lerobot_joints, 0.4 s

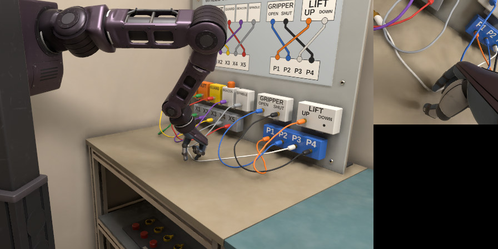R joints -37 98 -20 124 14 -50 134, 297 -395 16, 0 18 -98, 63 -76 -14, 15, tips 12 19 104, 13 56 105, 5 37 62, -9 34 55, -18 33 49. Torso joints 742. Base. Camera -652 -627 408, 93 25 -28, 26 -97 1
{"j1.pos": -37.2, "j2.pos": 97.8, "j3.pos": -20.1, "j4.pos": 124.3, "j5.pos": 14.4, "j6.pos": -50.0, "j7.pos": 133.9, "grip.pos": 19, "thumb_x.pos": 12.1, "thumb_y.pos": 18.8, "thumb_z.pos": 104.0, "index_x.pos": 13.2, "index_y.pos": 56.4, "index_z.pos": 104.6, "middle_x.pos": 5.4, "middle_y.pos": 36.7, "middle_z.pos": 62.0, "ring_x.pos": -8.7, "ring_y.pos": 33.8, "ring_z.pos": 55.1, "little_x.pos": -18.3, "little_y.pos": 33.5, "little_z.pos": 49.5, "t1.pos": 741.8, "forward.pos": 0.0, "left.pos": 0.0, "turn_left.pos": 0.0}

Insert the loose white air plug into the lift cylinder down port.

{"j1.pos": -37.2, "j2.pos": 97.8, "j3.pos": -20.0, "j4.pos": 124.3, "j5.pos": 14.4, "j6.pos": -50.0, "j7.pos": 133.9, "grip.pos": 18, "thumb_x.pos": 11.9, "thumb_y.pos": 19.0, "thumb_z.pos": 104.1, "index_x.pos": 12.9, "index_y.pos": 57.0, "index_z.pos": 105.1, "middle_x.pos": 5.4, "middle_y.pos": 36.2, "middle_z.pos": 61.9, "ring_x.pos": -8.8, "ring_y.pos": 33.8, "ring_z.pos": 55.1, "little_x.pos": -17.7, "little_y.pos": 33.6, "little_z.pos": 48.9, "t1.pos": 741.8, "forward.pos": 0.0, "left.pos": 0.0, "turn_left.pos": 0.0}
